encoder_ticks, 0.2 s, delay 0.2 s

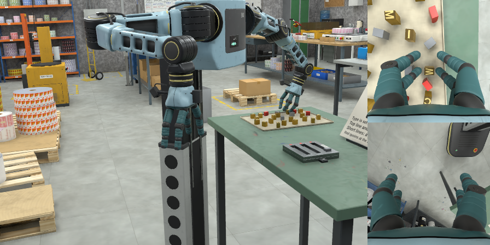R joints 91 147 -103 138 -100 82 82, 150 -480 1071, 0 0 -100, 0 100 0, 112, tips 19 -66 131, 19 66 131, -19 66 131, -19 -66 131. L joints 51 80 -122 41 142 -69 -110, 130 660 896, -33 -27 -90, -62 78 -1, 29, tips 19 23 131, 19 -23 131, -19 -22 131, -19 22 131. Torso joints 859. Base. Camera 627 -1361 1369, -46 85 -25, 88 46 -4
3083,3715,877,3613,913,2985,2979,112,19,-66,131,19,66,131,-19,66,131,-19,-66,131,2625,2959,656,2517,3661,1264,794,29,19,23,131,19,-23,131,-19,-22,131,-19,22,131,859,0,0,2048

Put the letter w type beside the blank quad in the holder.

3082,3715,877,3613,913,2985,2979,112,19,-66,131,19,66,131,-19,66,131,-19,-66,131,2617,2955,657,2509,3669,1264,792,19,19,18,131,19,-18,131,-19,-17,131,-19,17,131,859,0,0,2048
